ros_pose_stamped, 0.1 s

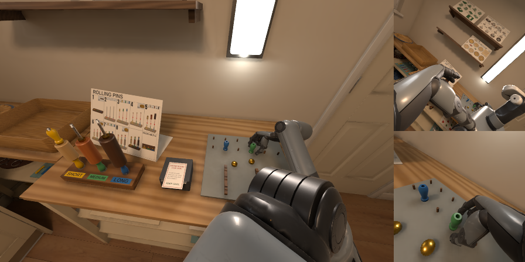R 206 -635 35, 16 30 -94, 78 -62 -6, 24, tips 17 18 124, 26 74 125, 6 44 75, -13 41 66. L 169 295 547, -27 -93 -24, -96 28 -1, 96, tips 17 13 122, 29 -106 123, 6 -107 125, -18 -107 121. Base. Head -49 40. Camera 105 -65 569, 50 -58 -64, -76 -65 0
right_pose: {position: {x: 0.2064, y: -0.6347, z: 0.0350}, orientation: {x: -0.889, y: -0.424, z: -0.139, w: 0.101}}
right_gripper: {position: 0.0242}
right_thumb: {thumb_x: 0.0166, thumb_y: 0.0185, thumb_z: 0.1239}
right_index: {index_x: 0.0260, index_y: 0.0742, index_z: 0.1250}
right_middle: {middle_x: 0.0056, middle_y: 0.0442, middle_z: 0.0747}
right_ring: {ring_x: -0.0131, ring_y: 0.0406, ring_z: 0.0663}
left_pose: {position: {x: 0.1688, y: 0.2947, z: 0.5466}, orientation: {x: 0.471, y: -0.631, z: 0.372, w: 0.491}}
left_gripper: {position: 0.0960}
left_thumb: {thumb_x: 0.0169, thumb_y: 0.0127, thumb_z: 0.1219}
left_index: {index_x: 0.0291, index_y: -0.1060, index_z: 0.1235}
left_middle: {middle_x: 0.0056, middle_y: -0.1069, middle_z: 0.1246}
left_ring: {ring_x: -0.0180, ring_y: -0.1070, ring_z: 0.1210}
base: {forward: 0.0000, left: 0.0000, turn_left: 0.000}
head: {pan: -0.862, tilt: 0.696}

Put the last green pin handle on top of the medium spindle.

right_pose: {position: {x: 0.2097, y: -0.6313, z: 0.0331}, orientation: {x: -0.889, y: -0.424, z: -0.139, w: 0.102}}
right_gripper: {position: 0.0238}
right_thumb: {thumb_x: 0.0167, thumb_y: 0.0184, thumb_z: 0.1240}
right_index: {index_x: 0.0262, index_y: 0.0742, index_z: 0.1250}
right_middle: {middle_x: 0.0056, middle_y: 0.0440, middle_z: 0.0742}
right_ring: {ring_x: -0.0133, ring_y: 0.0406, ring_z: 0.0660}
left_thumb: {thumb_x: 0.0168, thumb_y: 0.0126, thumb_z: 0.1220}
base: {forward: 0.0000, left: -0.0001, turn_left: 0.000}
head: {pan: -0.864, tilt: 0.695}
